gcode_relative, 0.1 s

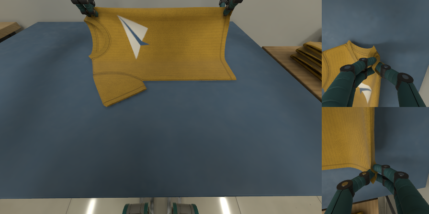R 636 -210 129, 18 1 -98, 98 0 18, 0, tips 0 -9 145, 12 3 147, -12 4 146. L 634 223 125, 17 0 -99, 99 1 17, 0, tips 0 8 145, 12 -6 146, -12 -6 146. Base. Head 0 55. Camera 180 0 228, 57 0 -82, 0 -100 0

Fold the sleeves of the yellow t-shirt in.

T1 G91 G1 X1.3 Y-0.3 Z8.2 A0.0 B-0.8 C0.1 S0.0
T2 G91 G1 X0.7 Y0.4 Z9.0 A0.0 B-1.2 C-0.1 S0.0
